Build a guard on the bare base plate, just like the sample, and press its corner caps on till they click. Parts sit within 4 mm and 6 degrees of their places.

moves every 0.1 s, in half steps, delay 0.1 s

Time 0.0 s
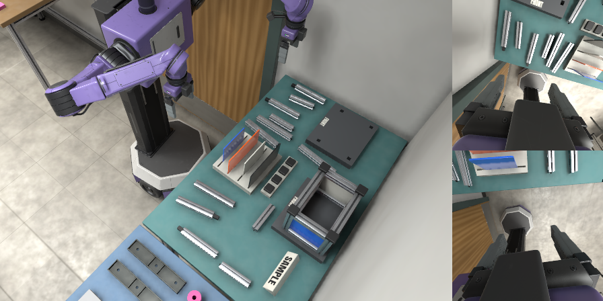C558 R468743447500600501446501416094e391698417 L567733505500600500447500415094e508670564

hold
R500494500 L500494500
R500482500e500482500 L500480500e500482500
R500462500e500464500 L500462500e500464500
R500444500e500446500 L500444500e500448500
R498434501e500440503 L498436501e500444500
R498436501e500440503 L498438501e500444500
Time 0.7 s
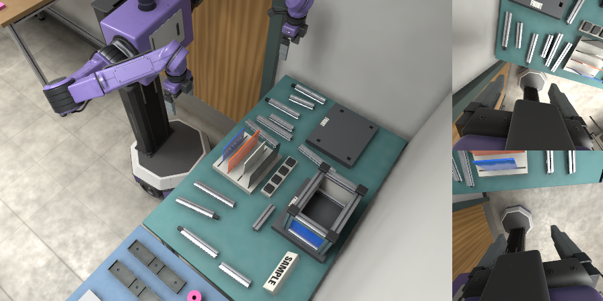C558 R468737447500600501447501416094e391691418 L567726505500600500447500415094e508663564

R500442500e500444500 L500442500e500446500
R500454500e500450497 L501454502e500446500
R500472500e500464497 L500470500e502458499
hold
hold
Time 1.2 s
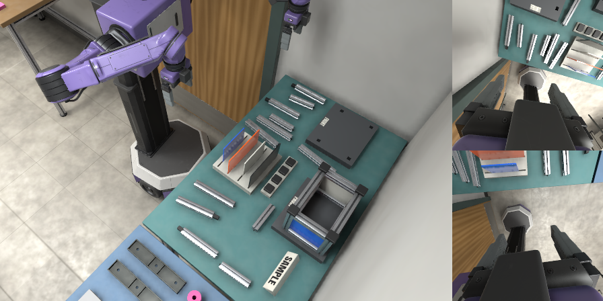C558 R468726447500600501446501416094e391682417 L567716505500600500447500415094e508653564

hold
hold
B501500498
B503500492
B507500482
L502500499 B511500470
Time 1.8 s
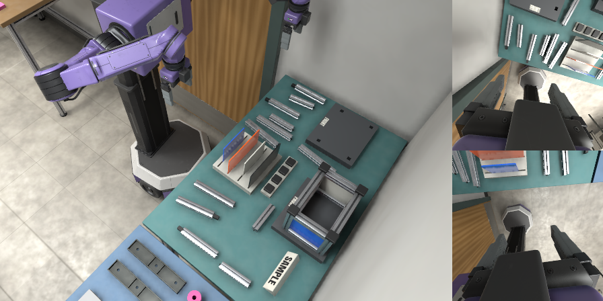C558 R468726447500600500445500416094e389682417 L567716503500600500446500416094e510653562

L500502494 B516499459
B520499448
R499500496 B523499441
L500500494 B525498434
B528498427
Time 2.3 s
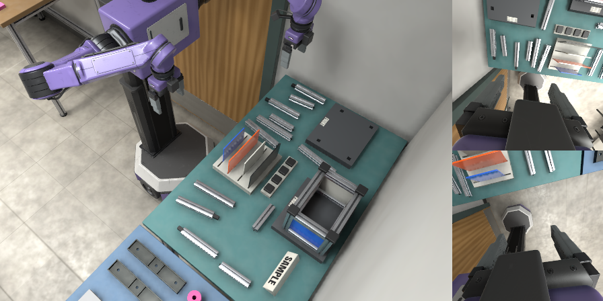C558 R458726434500600501432500427094e374682420 L565716472500600500432500427094e520653538

B530498423
B531498421
B532497417
R498500499 B532497417
B531497420
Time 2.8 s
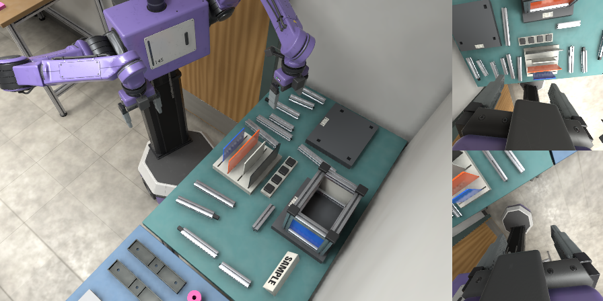C558 R440726420500600501415500447094e356682427 L553716429500600500415500447094e526653508

B529498425
B527498430
B525498435
B523498441
B519499451
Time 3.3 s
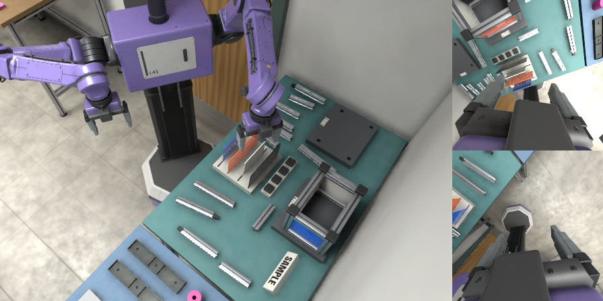C558 R415726410500600500403501474094e336682442 L526716385500600500404500474094e523653466

B515499462
R502500502 L504498504 B511499471
R504498504 B507499481
hold
R504498502 L504498504
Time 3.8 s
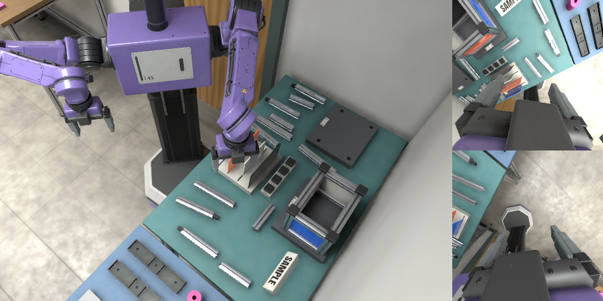C558 R405726408501600500401501485094e332682447 L513716371500600500401500484094e520653455

hold
hold
hold
L498500498500500500460
L500500500500500500460
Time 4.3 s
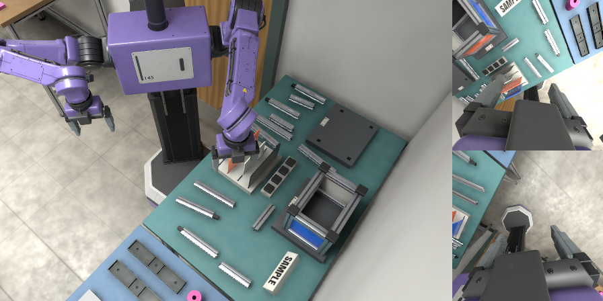C558 R406726408500600500401500485094e332682447 L514716372500600500401500484094e520653455

L500500500500500500469
L502500502
hold
hold
hold
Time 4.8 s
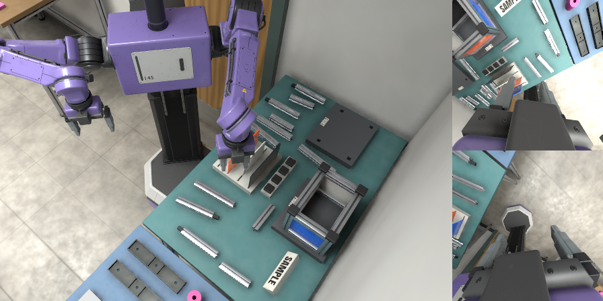C558 R406726408500600500401500485094e332682447 L514716372500600500401500484051e520653455

hold
L500508502502504498500
L502530502506516492500
L500562506513532484500e499520474
L500596506519550475500e501534460
L496624510525570469500e502546448
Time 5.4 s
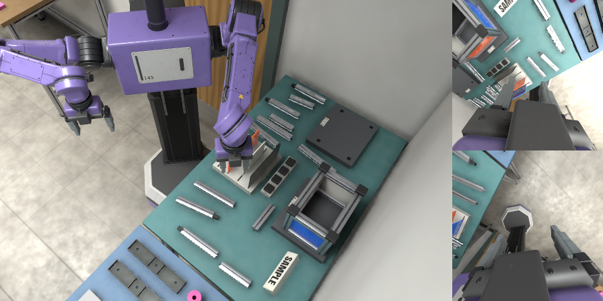C558 R406726408500600500401500485094e332682447 L514724373508600505400508499051e520656452

L492646512531588465500e498560438
L484658513537604465500e496572432
L471666515539618467500e496582430
L458666513539628471500e494592432
L442662512537632475500e494598438
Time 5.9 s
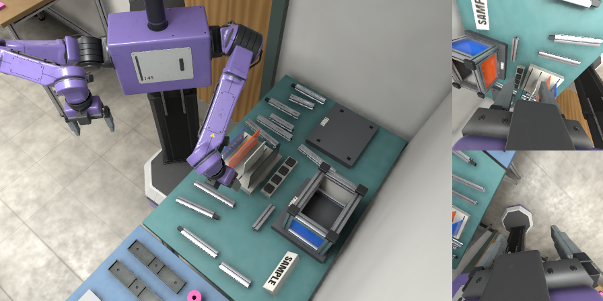C558 R406726408500600500401500485094e332682447 L510757375539591513431520570051e519671438

L426650509535632481500e494600446
L412636509530626487500e494598454
L404618509524616493500e495592464
L402598511518602497500e495584472
L410576509512586498500e497570480
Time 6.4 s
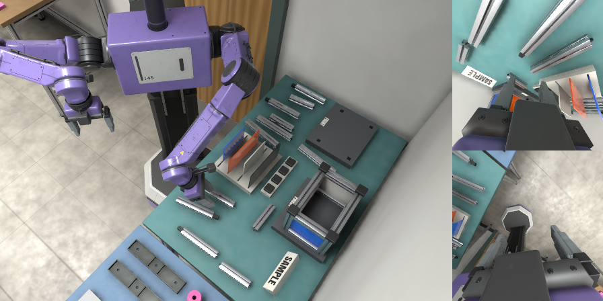C558 R406726408500600500401501485094e332682447 L493784377550586491512503599051e518691428

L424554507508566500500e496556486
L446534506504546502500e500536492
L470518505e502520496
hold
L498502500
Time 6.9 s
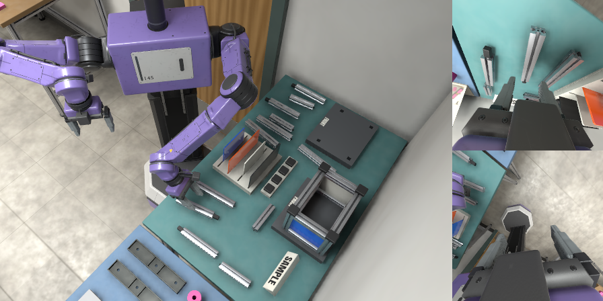C558 R406726408500600500401501485094e332682447 L482792378545587479543500590051e517699426

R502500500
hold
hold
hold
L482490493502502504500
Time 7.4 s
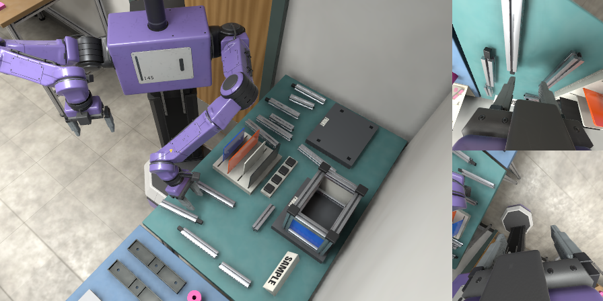C558 R406726408500600500401500485094e332682447 L482792378545587479543500590051e518699426

L461482485506502510500
L433480474509504520500
L421486471513504526500e484528495
L437506476511504522500
L462524487
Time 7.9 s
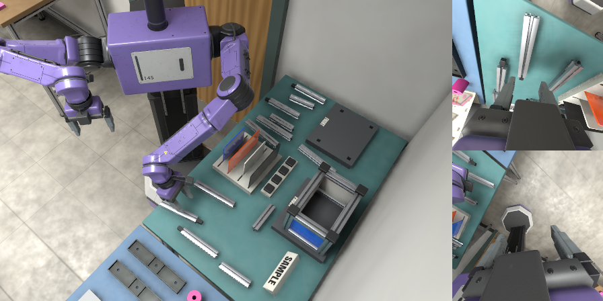C558 R406726408500600500401500485094e332681447 L470789373533593483545500589051e514702426

L486526496502500506500
hold
hold
hold
L500500500
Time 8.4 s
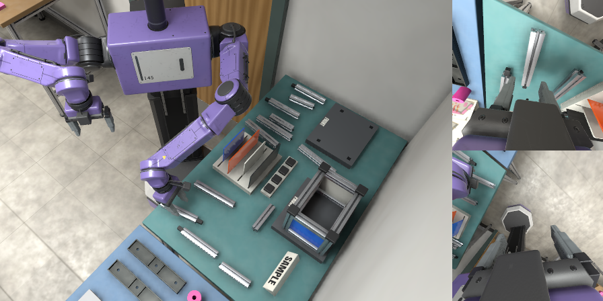C558 R406726408500600500401501485094e332681447 L468793373531594484545500589051e513705425

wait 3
L502500500
hold
hold
L502516500
L500536498502500500500
L500554500
L500562500
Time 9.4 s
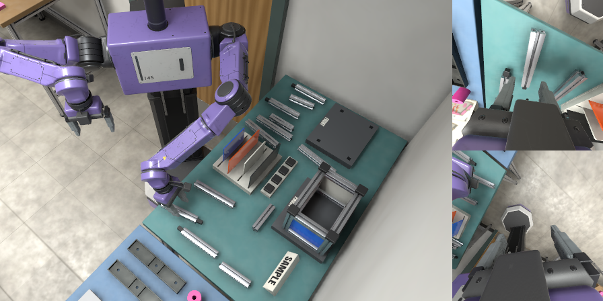C558 R406726408500600500401500485094e332682447 L468796373531594485545500589051e512708425

L502558500
L500548500e492538500
L500530500e496526500
L500514500
hold
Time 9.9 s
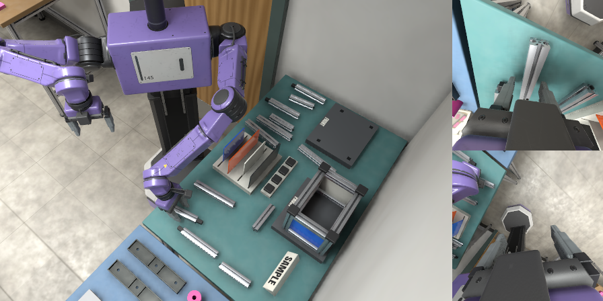C558 R406726408500600500401501485094e332682447 L468806372531594485545499589051e510714425

L500500500
hold
L500500500500500502460
L500500500500500502460
L500500500500500500467
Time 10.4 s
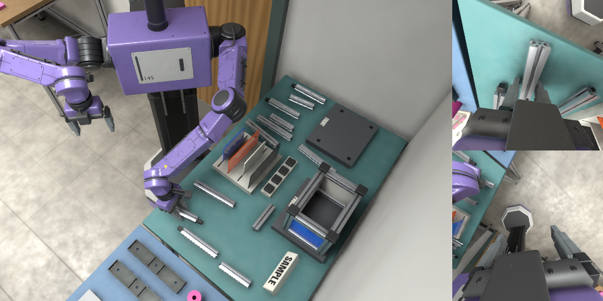C558 R406726408500600500401501485094e332682447 L468806372530594485545500589024e511714425

hold
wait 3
L500478502
L500454502
L500424500500498500500
L502402500500496500500e520442503
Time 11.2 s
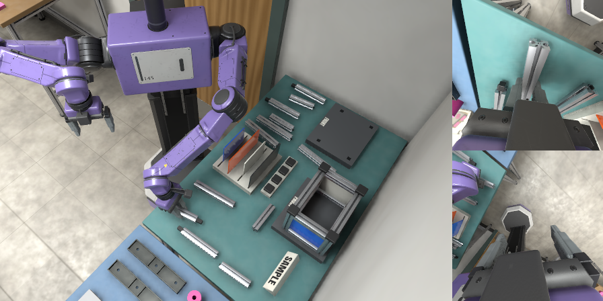C558 R406726408500600500401501485094e332682447 L468802372531594485545500589025e511710425

L504376502500490500500e522428507
L510358506498482500500e526418511
L530352515498472500500
L555360528498462500500
L589388543496450498500
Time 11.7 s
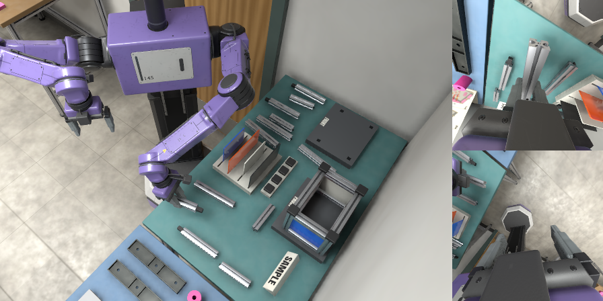C558 R406726408500600500401501485094e332682447 L471776374532594487535501594025e518692428

L618420558494440498500e583414545
L638454567492428494500e588432549
L648478571490418492500e586444551
L648492573488412490500e572448553
L646496573486408486500e562450554
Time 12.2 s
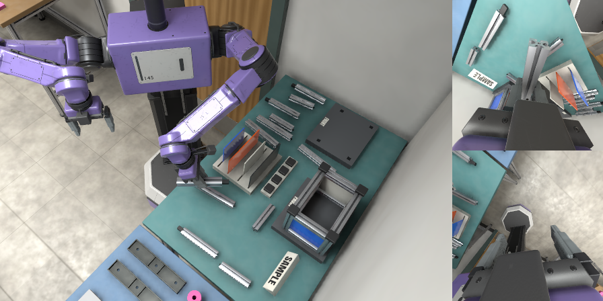C558 R406726408501600500401501485094e332682447 L496763386538593497489507599025e535677438

L642496573485406483500e554454556
L642496573483406479500e546458556
L644496571481406477500e540460555
L644496571479408473500e536462555
L644496571477408471500e530466553
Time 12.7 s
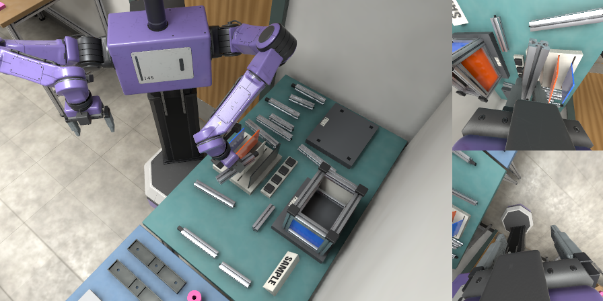C558 R406726408501600500401501485094e332682447 L525763401545588514433524570025e546668450

L642496571475410467500e524468549
L642496571475412465500e516470545
L642496571473414461500e511474540
L644496571471416459500e507476534
L644496571472418455500e503480528
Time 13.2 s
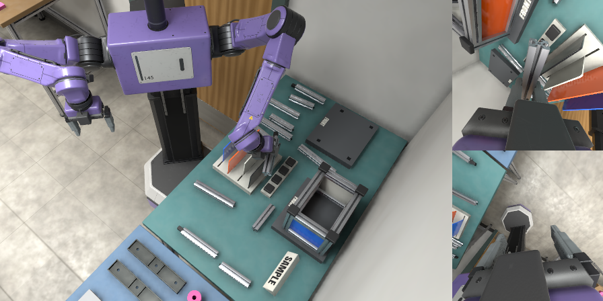C558 R406726408500600500401501485094e332682447 L552762414551582528414547519025e549664458

L644494571472420453500e499484520
L642494571470420451500e496490512
L642492571468424447500e494494504
L642492571468426445500e494500496
L642492571468428441500e496506488
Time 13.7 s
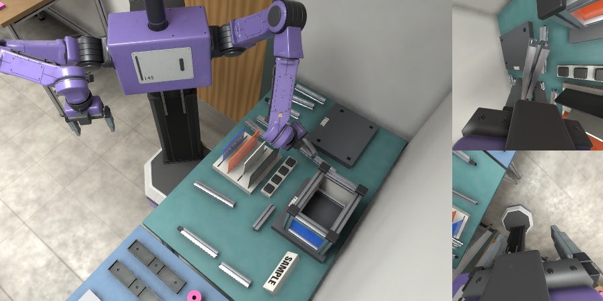C558 R406726408500600500401501485094e332682447 L584762430556571544444571457025e550661462

L642492571466430439500e501514480
L644492569466434437500e503522474
L644492569466436435500e507530470
L642492569466438433500e513540466
L642490569464442431500e519548467
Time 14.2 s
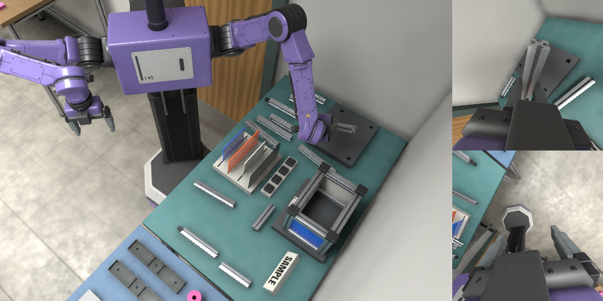C558 R406726408500600500401501485094e332682447 L613761445558558557506568427025e551666457

L642490569464444427500e523556465
L642492569465448425500e531568467
L644494569466452427500e539578473
L644500569468458429500e551590484
L640522569474466439500
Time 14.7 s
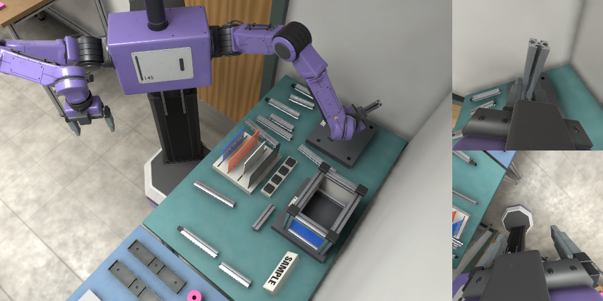C558 R406726408501600500401501485094e332682447 L639760457559545568558536427025e556676452

L628546562480474449500
L598572547485484463500
L565584530491490476500
L534580515494496486500
L514564508
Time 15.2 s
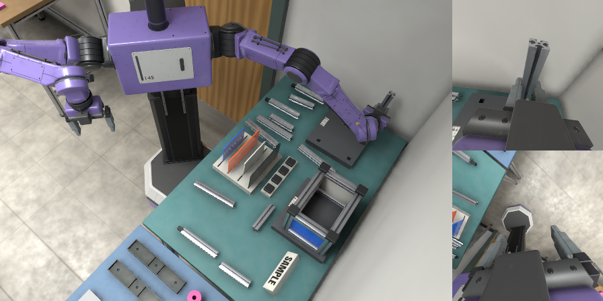C558 R406726408500600500401500485094e332682447 L663772469558535574578502438025e568704452

L504540504
L500518502
hold
hold
hold
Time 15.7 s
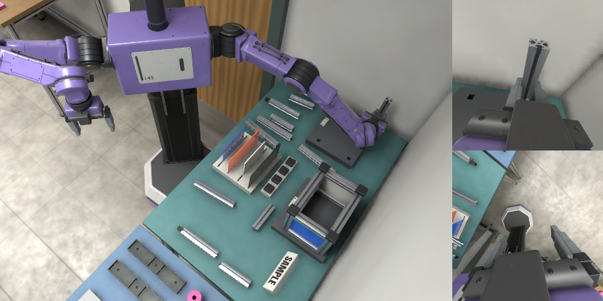C558 R406726408500600500401500485094e332682447 L664779470559534573578500438025e569709452

hold
hold
L498498498
hold
hold
L498498500
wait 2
Le504498504
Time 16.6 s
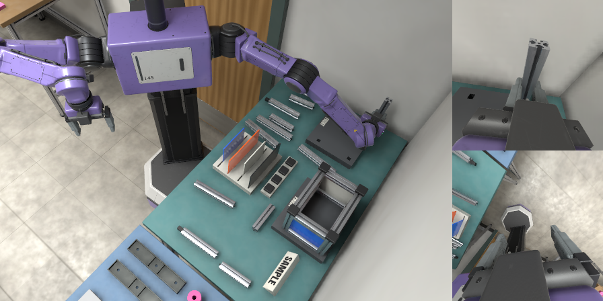C558 R406726408500600500401500485094e332682447 L664779470559534573578500438025e569709452

L498502502
L496504504
L494508504
L494508504
L496508502
